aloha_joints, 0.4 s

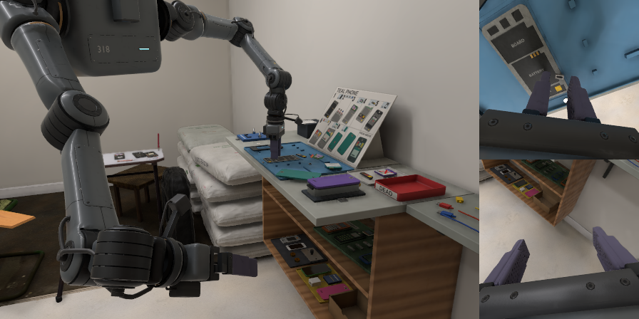R joints 47 3 79 28 -62 -97 86, 592 -241 59, 14 84 -52, 92 8 37, 94. L joints 20 89 -60 108 -51 -12 -62, 272 509 37, 0 0 -100, 24 -97 0, 28. Torso joints 536. Base. Camera 918 -653 412, -55 78 -28, 82 57 -3
[0.341, 1.559, -1.053, 1.879, -0.886, -0.208, -1.084, 0.29, 0.814, 0.048, 1.377, 0.497, -1.087, -1.701, 1.499, 1.00, 0.536, 0.000, 0.000, 0.000]

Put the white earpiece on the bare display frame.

[0.329, 1.525, -1.062, 1.842, -0.865, -0.220, -1.084, 0.24, 0.814, 0.048, 1.377, 0.497, -1.087, -1.701, 1.499, 1.00, 0.536, 0.000, 0.000, 0.000]
